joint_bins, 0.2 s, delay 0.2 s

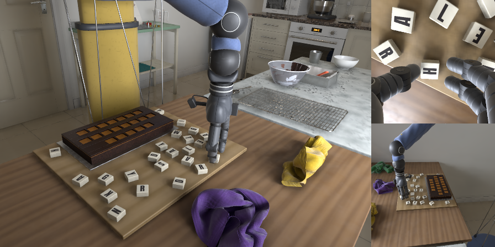R joints 79 20 -114 70 -60 -1 15, 864 -134 42, 1 0 -100, -60 80 0, 36, tips 0 -30 177, 15 29 178, -15 29 178. Torso joints 884. Base. Camera 1334 -627 475, -69 56 -46, 61 79 4

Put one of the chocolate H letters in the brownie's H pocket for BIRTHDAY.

127 127 128 127 128 128 127 60 128 128 128 128 128 128 128 128 128 128 128 128 128
